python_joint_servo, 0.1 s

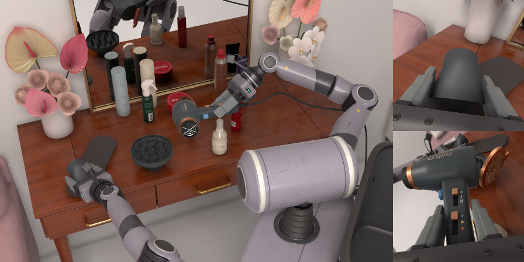R joints 48 101 -30 105 -38 63 -22, 410 -381 191, 52 66 -54, 57 -74 -36, 42. L joints 92 -15 -127 30 -133 12 82, 736 -99 43, 85 -43 -31, -46 -89 0, 72. Torso joints 150. Camera -62 767 1242, 31 -67 -68, -91 -41 -1
right.servo_j([0.832, 1.763, -0.526, 1.831, -0.665, 1.100, -0.381])
right.gripper.move(0.042)
left.servo_j([1.604, -0.270, -2.224, 0.517, -2.329, 0.209, 1.426])
left.gripper.move(0.072)
torso.move(0.150)

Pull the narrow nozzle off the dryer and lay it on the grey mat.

right.servo_j([0.838, 1.768, -0.535, 1.832, -0.651, 1.091, -0.391])
right.gripper.move(0.033)
left.servo_j([1.603, -0.266, -2.216, 0.526, -2.349, 0.213, 1.437])
left.gripper.move(0.063)
